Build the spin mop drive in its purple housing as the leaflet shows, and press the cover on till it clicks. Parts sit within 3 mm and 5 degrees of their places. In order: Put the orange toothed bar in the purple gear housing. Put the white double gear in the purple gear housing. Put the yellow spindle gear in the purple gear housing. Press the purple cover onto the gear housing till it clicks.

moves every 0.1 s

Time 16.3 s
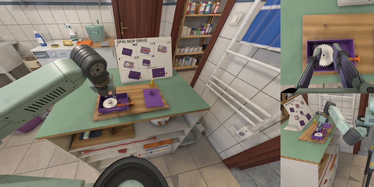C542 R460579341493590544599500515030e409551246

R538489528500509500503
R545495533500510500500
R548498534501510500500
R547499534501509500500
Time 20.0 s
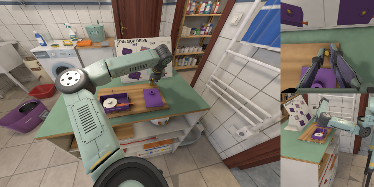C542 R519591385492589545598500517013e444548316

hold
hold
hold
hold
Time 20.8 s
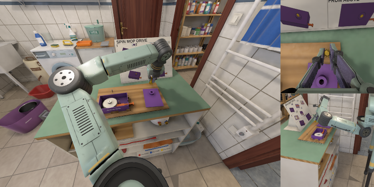C542 R515585381492589545598500517012e442545314

R465488470
R463493467499499500500
R461495466
R461495465499499500500e468508463
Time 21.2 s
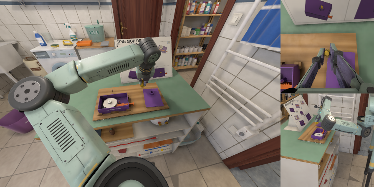C542 R499581368492589545598499518012e428545299

R461494465e469511461
R461495466499499500500e471512459
R460495466
R461495465499499500500
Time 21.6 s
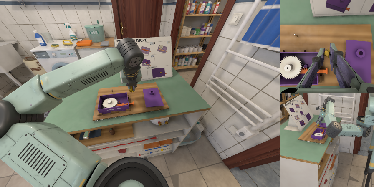C542 R483578353492589545598499519012e416550282

R460496464
R462499467499499500500
R471507474
R482513484
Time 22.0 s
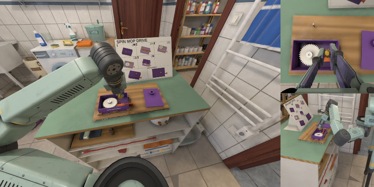C542 R470579341492589545598499520012e408557264

R492510492
R497504497
hold
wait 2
R499502500
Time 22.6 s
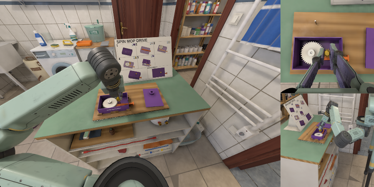C542 R469581340492589544598499520012e407559261

R499505501500499499500
R499507501
R500506500
R500506500
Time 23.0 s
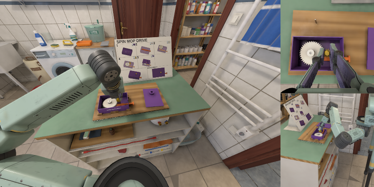C542 R469583340492589544598498521012e407561260

R500506500
R500506500
R500506500
R500506500
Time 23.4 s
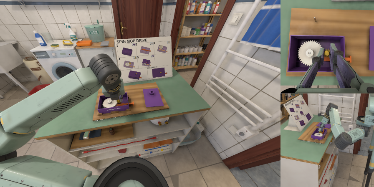C542 R469586340492589544598498521012e407562260

R500504500
hold
R500501500
hold
R500501500500500500514
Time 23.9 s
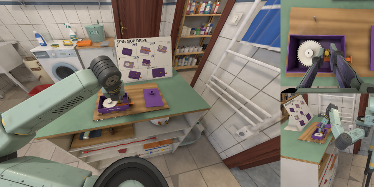C542 R469587340492589545598498521012e407563260

R500501500500500500509
hold
hold
hold
hold
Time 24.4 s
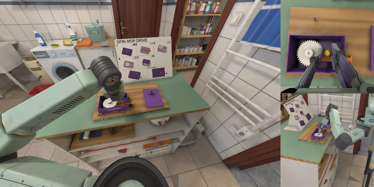C542 R469587340492589545598498521022e407563260

R500487500e501496504
R500474500
R500466500500499500500e505475501
R502466501500498500506e509462495
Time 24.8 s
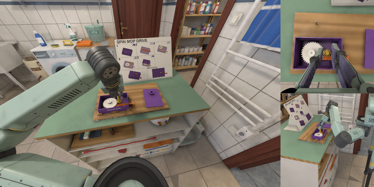C542 R469579340492589545598498521022e408558261

R510472505500495501500e512458502
R520480509500492501510
R532494515499491500500
R541505519499491500507
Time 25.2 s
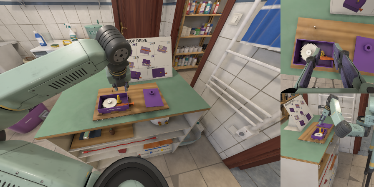C542 R476570343487589543595499531033e414542266

R546511521500490500500e527478551
R547512521500490500507e530488557
R546513521500490500500e532498560
R546513521500491500507e536500557
